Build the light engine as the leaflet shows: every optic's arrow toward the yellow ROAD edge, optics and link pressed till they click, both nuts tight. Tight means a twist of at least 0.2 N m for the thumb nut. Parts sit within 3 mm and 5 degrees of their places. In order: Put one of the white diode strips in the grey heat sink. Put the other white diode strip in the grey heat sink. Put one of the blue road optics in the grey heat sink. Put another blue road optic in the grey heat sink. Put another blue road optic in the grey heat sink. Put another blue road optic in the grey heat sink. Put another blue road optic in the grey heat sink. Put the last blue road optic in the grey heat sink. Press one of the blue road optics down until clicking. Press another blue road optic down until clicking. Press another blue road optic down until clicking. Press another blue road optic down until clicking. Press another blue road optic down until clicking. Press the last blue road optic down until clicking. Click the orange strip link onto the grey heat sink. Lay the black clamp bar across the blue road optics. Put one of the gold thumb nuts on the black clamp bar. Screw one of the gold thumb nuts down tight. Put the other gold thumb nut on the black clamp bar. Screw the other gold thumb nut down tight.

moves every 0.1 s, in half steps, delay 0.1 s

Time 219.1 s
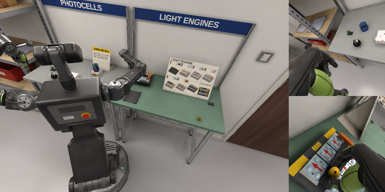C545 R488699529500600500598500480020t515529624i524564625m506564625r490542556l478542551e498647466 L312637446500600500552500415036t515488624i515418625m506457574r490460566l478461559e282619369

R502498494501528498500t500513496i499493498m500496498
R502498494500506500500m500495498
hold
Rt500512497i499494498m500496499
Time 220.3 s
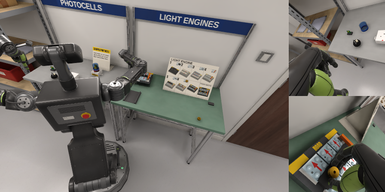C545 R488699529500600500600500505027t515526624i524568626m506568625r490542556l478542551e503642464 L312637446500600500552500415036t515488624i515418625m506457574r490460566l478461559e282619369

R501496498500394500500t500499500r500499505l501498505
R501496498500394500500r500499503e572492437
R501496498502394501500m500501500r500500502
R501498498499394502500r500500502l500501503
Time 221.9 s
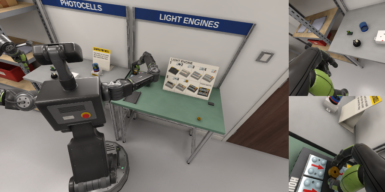C545 R489699529500600500405500531023t515528624i524566626m506566625r490541566l478539559e517647453 L313637446500600500552500415036t515488624i515418625m506457574r490460566l478461559e282618369

R500496496500478500500t500501500i499497499m501500500
R502496496501526498500t500507498i500496499m500498499r500500499
R503498497501570498500t500511496i499493498m500494498r500500497l501500497
R503498497500588500500t501514496i499492498m499494498e567484435
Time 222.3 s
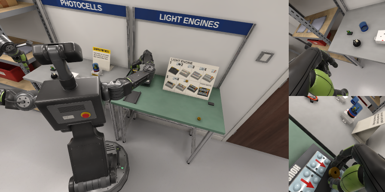C545 R489699529501600500404501528022t515529624i524565626m507566625r490541565l478539559e521647450 L312637446500600500552500415036t515488624i515418625m506457574r490460566l478461559e282618369

R502496496502586501500i498491498r500500497
R501496498502582501500m500494498r500500497l501500498
R501496498502578501500m500493498l500500498
R501496498502576501500r500500497l500500498
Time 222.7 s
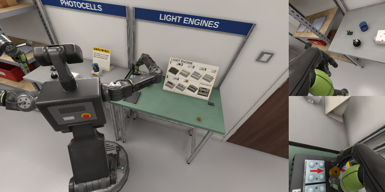C545 R488699529501600500434501575020t514530624i524564626m506566625r490541562l479539556e529644442 L312636446500600500553500415036t515488624i515418625m506457574r490460566l478461559e282619369

R500498496500574500500t502512497r500500497l500500498
R500498496500576500500
R501498498500580500500r499501497l500501498
R501498498500586500500
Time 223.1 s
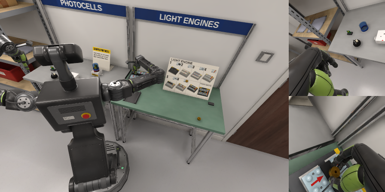C545 R488699529500600500485500599020t515531624i524565626m506565625r491540559l479539553e531643439 L312637446500600500553500415036t515488624i515418625m506457574r490460566l478461559e282619369

R501498498500594500500
R501498498500602500500m500494498r500501499l500501499
R501498498500604500500t501510497m500495498
R502498496500604500500t501511497r500502499l500501499
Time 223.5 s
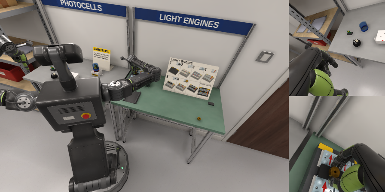C545 R488699529500600500560500580020t515530624i524564626m506565625r490542557l478541552e521645451 L312637446500600500553500415036t515488624i515418625m506457574r490460566l478461559e282619369

R502498496500604500500t501510497i499492497m500496498e426506562
R502498496498604499500t500509498i499494498m500497499
R502498496498602499500
R500498496500600500500
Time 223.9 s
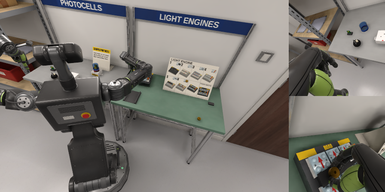C545 R488699529500600501597500524020t515529624i524563625m507564625r490543556l478542551e508646460 L312637446500600500552500415036t515488624i515418625m506457574r490460566l478461559e282618369

R501500494500600500500t501511497e413494541
R502500494498580499500t501513496i499493498m499496498e420478535
R502498496499540497500t501514496i499492498
Rt500514496
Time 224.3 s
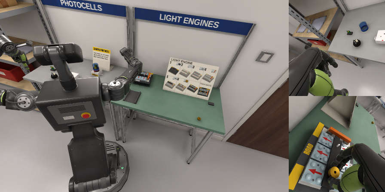C545 R488699529500600500589500455020t516529624i524564626m506564624r490543556l478542551e491645469 L312637446500600500552500415036t515488624i515418625m506457574r490460566l478461559e282619369

R502498494502500501500t500513496
hold
hold
R502498496500504500500t500508498i499496499m500498500
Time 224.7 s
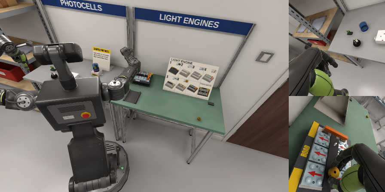C545 R488699529500600501587500450020t516529624i525563626m506564624r490543556l478542551e489645469 L312637446500600500552500415036t515488624i515418625m506457574r490460566l478461559e282618369

R502498496500502500500t500501500i500499500m500500501
R502498496500466500500t500498500i500502500m500502500e529490493
R503498497500428500500t500496500i500504500m500504500
R503498497499406502500
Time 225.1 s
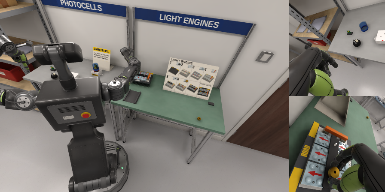C545 R488699529501600501590500457022t516528624i525565626m506564625r490543556l478542551e491644469 L312637446500600500552500415036t515488624i515418625m506457574r490460566l478461559e282619369

R503498499499396502500m500501500
R501498498500394500500i500503500m500501500r500498502l500499502e581482454
R501498498500394500500i499502500r500499504l500499503
R501496498500394500500m501502500r500497504l501498506
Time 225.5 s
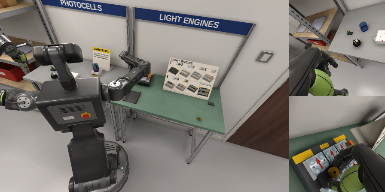C545 R488699529500600500595500530028t516525624i525568626m506567625r490543556l478541551e510641460 L312637446500600500552500415036t515488624i515418625m506457574r490460566l478461559e282619369

R501496498500394500500t499500500r500499506
R501498498500396500500r500499503l500500503
R502498496502396501500r500500502l500500502e553494442
R502498496501404503500r500500502l500500502
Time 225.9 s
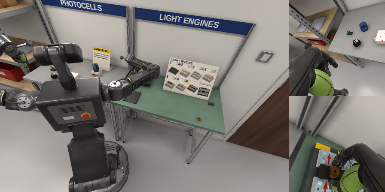C545 R488699529501600500544500590030t515525624i524570626m507569625r490540562l478540557e525641447 L312637446500600500552500415036t515488624i515418625m506457574r490460566l478461559e282619369

R503496499501416503500
R502496501499424502500m500500501r500500502
R502496501500428500500r500500502
R502496501502428501500
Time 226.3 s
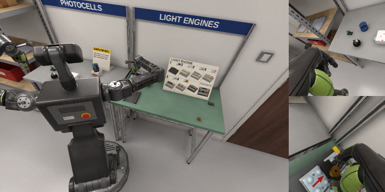C545 R488699528501600499479501598030t515525624i524570626m507569625r490540564l478540559e530640439 L312637446500600500552500415036t515488624i515418625m506457574r490460566l478461559e282619369

R502496501502428501500
R503498499500426500500l501499501
R500498500500424500500
R498498499500420500500t500504500i500493499m500494499e457530549
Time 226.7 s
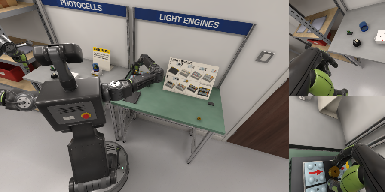C545 R489699529501600500426501568030t515525624i524570626m507569626r490540566l479539560e527643444 L312637446500600500552500415036t515488624i515418625m506457574r490460566l478461559e282619369

R498498499500414500500
R499500497500414500500t500504500i500494500m500495500
R499498497500448500500t500504500i499500500m500501500
R502496496500492500500t500501500i499499500m499500500
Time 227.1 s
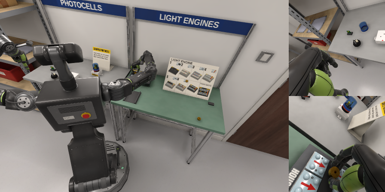C545 R488699530500600500401499514022t515527624i524564626m507564625r490540566l479539560e514647456 L312637447500600500553500415036t515488624i515418625m506457574r490460566l478461559e282619369

R504498495501542498500t500507498i499497499m500498499r500500499l500501498
R502498494501578498500m500496499r500500497l501500497
R502496494502588501500i500496499
R502498496502586501500t502506498i499495498m500495498r500500497l501500497
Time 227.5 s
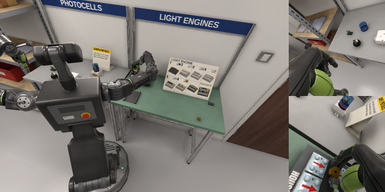C545 R489699529501600500409501541021t514530624i524565626m506566625r490540565l479539558e522647449 L312637446500600500552500415036t515488624i515418625m506457574r490460566l478461559e282619369

R501498498502582501500t502508498i499494498m499493497r500500497e534476460
R501496498502576501500t502509498i499493498m499492497l500500497
R502496496501572503500t502511497r500500497l500500498
R500498496499572502500i499493498l500500498
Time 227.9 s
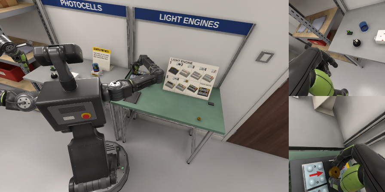C545 R488699529500600500454500589020t515530624i524565625m506565625r490540561l479539555e531643439 L312637446500600500553500415036t515488624i515418625m506457574r490460566l478461559e282619369

R500498496500576500500r500501497l500501498
R499496497501580498500l500501498
R501496498501586498500r500501498
R501498498500596500500
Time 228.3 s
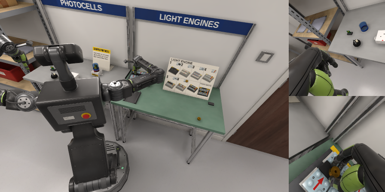C545 R488699529500600500511500599019t515531623i524565625m506565625r490541558l479540552e528643442 L312637446500600500552500415036t515488624i515418625m506457574r490460566l478461559e282619369

R501498498500602500500i498492498r499501499l500501499
R501496498500604500500
R501496498500604500500t500509498m500494498
R502498496499604497500t500506499i499495499m500496499r500501499l500501499
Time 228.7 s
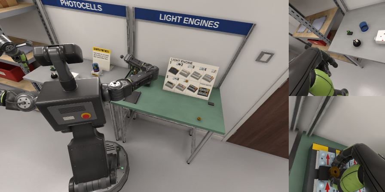C545 R488699529499600500570500571019t516530624i524565625m506564625r490541557l478541551e520645451 L312637446500600500553500415036t515488624i515418625m506457574r490460566l478461559e282619369

R502498496498604499500
R502498496500602500500t500508498m500497499r500501499
R502500494500600500500t500509498r500501499e416504544
R501502494498598499500t500511497i499495498m500496498e408488543
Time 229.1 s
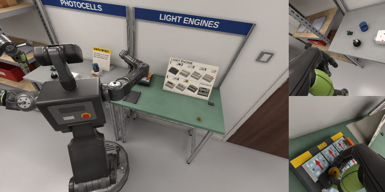C545 R488699529499600501600501501020t515529624i524564625m506564625r490542556l478542551e503648463 L312637446500600500552500415036t515488624i515418625m506457574r490460566l478461559e282619369

R502500496498572499500t500513496i499494498m500495498r500501500e427480529
R502498496501532498500m500496498
hold
R502498494500500500500t500512497
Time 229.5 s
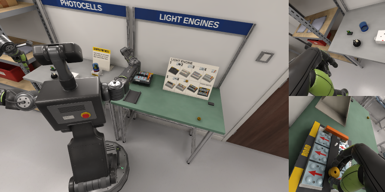C545 R488699529500600501587500451019t515529624i524564625m506563625r490543556l478542550e489645469 L312637446500600500552500415036t515488624i515418625m506457574r490460566l478461559e282619369

hold
Rt500512497
R502498494500502500500t500506498i500497499m500498499
R502498494500506500500t500499500i500501500m500501500
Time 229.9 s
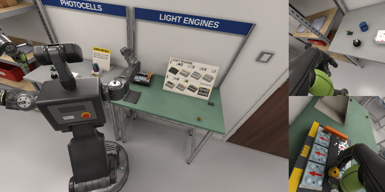C545 R488699529500600501587500450020t515529624i524564625m506563624r490543556l478542550e489645470 L312637446500600500552500415036t515488624i515418625m506457574r490460566l478461559e282619369

R502500496500482500500t500498500i500503500m500503500
R502498496500442500500t500497500i500504500m500504500e554488482
R503498497500412500500
R503498497499400502500
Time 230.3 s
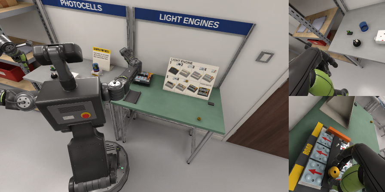C545 R488699529501600501597499474026t515526624i524567625m506566624r490543556l478542550e499643466 L312637446500600500552500415036t515488624i515418625m506457574r490460566l478461559e282619369

R501498498499396502500m500501500r500499502l500499501
R500496500500394500500i499501500m500501500r500500504l501498505e578486451
R501496498500394500500m500502500r500499505l500498504
R501498498500394500500m500502501r500497505l501498506
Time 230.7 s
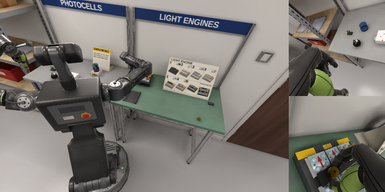C545 R488699529500600500586500551028t515525624i524568625m506568624r490543559l478540553e516641455 L312636446500600500552500415036t515488624i515418625m506457574r490460566l478461559e282618369

R502500496500394500500r500497504e566494437
R501498498502394501500r500498503l501499504
R501496498501400503500r500500502
R503496499501412503500r500500502
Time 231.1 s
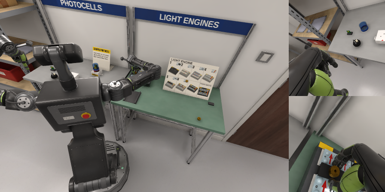C545 R488699528501600500523500597030t515525624i523569625m506570625r490540564l479539558e528640442 L312637446500600500552500415036t515488624i515418625m506457574r490460566l478461559e282619369

R503496499501422503500
R502496501500426500500r500500501
R502496501500428500500
R502498501502430501500
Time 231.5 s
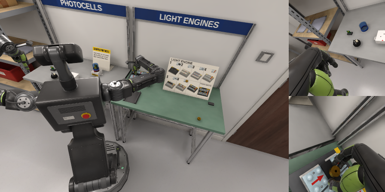C545 R488699528501600500471501596030t515525624i523569625m506570625r490540565l479539559e531641439 L312637446500600500552500415036t515488624i515418625m506457574r490460566l478461559e282619369

R502498501502428501500
R502496501500424500500
R498496499500422500500t500502500i500498500m500496500e463522545
R498498499500416500500t500503500i500496500m500495500
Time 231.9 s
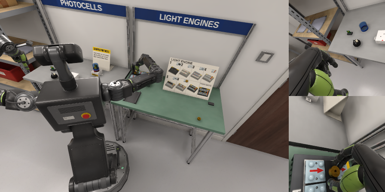C545 R489699529501600500425500566030t515525624i523569625m506570625r490540565l479539559e527643443 L313637446500600500552500415036t515488624i515418625m506457574r490460566l478461559e282619369

R501500498500410500500t500503500m500495500r500500501
R499498497500432500500t500503501i500496501m501500500
R500498496500474500500t500503501i500501500
R502496496501524498500t500501499i500500499m500498499
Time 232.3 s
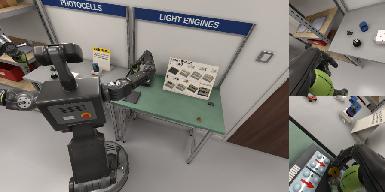C545 R488699529499600500401499514024t515527624i523566625m506565626r490540566l479539559e515647456 L312637447500600500553500415036t515488624i515418625m506457574r490460566l478461559e282619369

R502498494501566498500t500506498i500497499m500495499r500501498l500501499
R502498494500586500500t501511496i499493498m499492497r500500497l501500497
R502498496502588501500t501512497
R501498498502584501500i499494498m499490496r500500497l501500497
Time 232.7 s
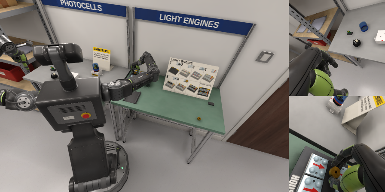C545 R488699529501600500417501556020t515531623i524565625m506566626r490540564l479539557e527646444 L312636446500600500553500415036t515488624i515418625m506457574r490460566l478461559e282619369

R501496498501578503500m500490497r500500497l500500497
R501496498502574501500r500500497
R502498496500572500500i499494499r500500497l500500498
R502498496500574500500r500500497l500501498
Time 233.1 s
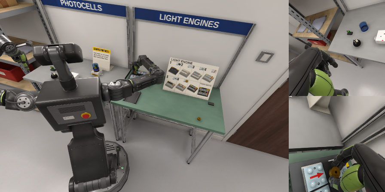C545 R488699529500600500456500590020t515531624i524564625m506565625r490540561l479539554e530644439 L312637446500600500553500415036t515488624i515418625m506457574r490460566l478461559e282619369

R502498496500578500500
R502498496500584500500
R502498496501594498500r500501499l500501499
R502498496501600498500e455504555
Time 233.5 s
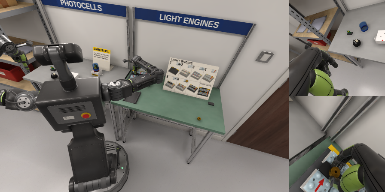C545 R488699529499600500512500599020t515531624i524565625m506566626r491540558l479540552e529644441 L312637446500600500553500415036t515488624i515418625m506457574r490460566l478461559e282619369

R502498496500604500500
R503498497500604500500i499493498r499501499l500501499
R502498496499604497500t499508498i499494498m500492497
R502498496498604499500t499506499i499496499m500494498r499501499e416508564
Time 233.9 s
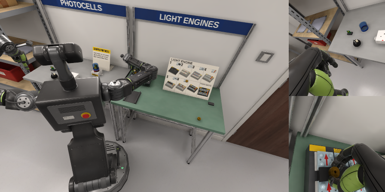C545 R488699529499600501584500555020t516530624i524564625m506564625r490541557l478541551e514646456 L312637446500600500552500415036t515488624i515418625m506457574r490460566l478461559e282619369

R502500496498604499500t499507498r500501499
R502500494498602499500t499510498i499496499r500502499
R501502494498600499500t499509498e410500542
R501500494500586500500t499511497e422480534
